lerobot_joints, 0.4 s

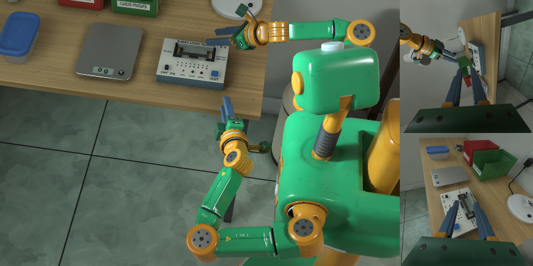R joints 59 129 -52 134 -110 46 55, 341 -431 163, 73 -36 -58, -43 -90 1, 36. L joints 75 12 -79 126 33 -46 129, 283 -198 157, 22 -93 -28, 12 31 -94, 19. Torso joints 607. Camera 259 811 1434, 5 -58 -81, -99 -14 4
{"right_j1.pos": 59.3, "right_j2.pos": 129.2, "right_j3.pos": -52.1, "right_j4.pos": 133.7, "right_j5.pos": -109.9, "right_j6.pos": 45.9, "right_j7.pos": 54.6, "right_grip.pos": 45, "left_j1.pos": 74.7, "left_j2.pos": 12.3, "left_j3.pos": -78.8, "left_j4.pos": 126.1, "left_j5.pos": 32.8, "left_j6.pos": -46.2, "left_j7.pos": 128.7, "left_grip.pos": 24, "t1.pos": 606.6}

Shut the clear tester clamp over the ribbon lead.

{"right_j1.pos": 59.6, "right_j2.pos": 130.3, "right_j3.pos": -49.5, "right_j4.pos": 134.3, "right_j5.pos": -106.7, "right_j6.pos": 46.9, "right_j7.pos": 53.4, "right_grip.pos": 45, "left_j1.pos": 74.8, "left_j2.pos": 12.2, "left_j3.pos": -78.8, "left_j4.pos": 126.1, "left_j5.pos": 32.8, "left_j6.pos": -46.3, "left_j7.pos": 128.7, "left_grip.pos": 24, "t1.pos": 606.6}
